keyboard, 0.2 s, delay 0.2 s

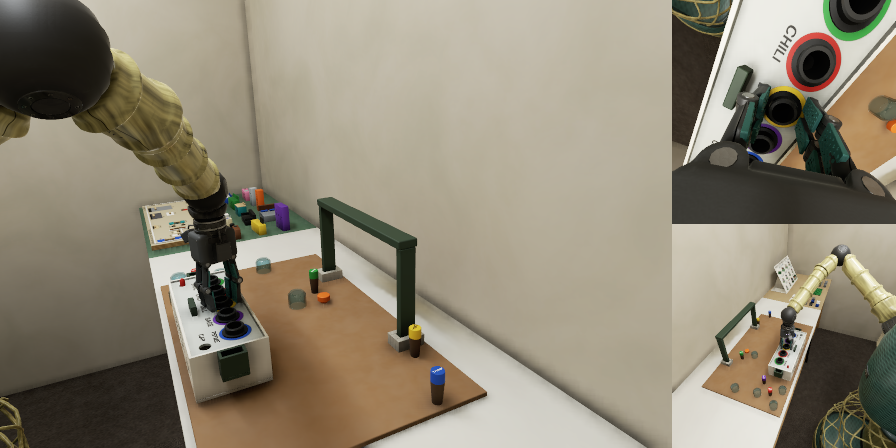R -263 417 859, 1 100 0, 76 -1 64, 45. Base. Camera 538, -1 30 95, 100 5 0

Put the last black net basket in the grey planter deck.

> r11 x1
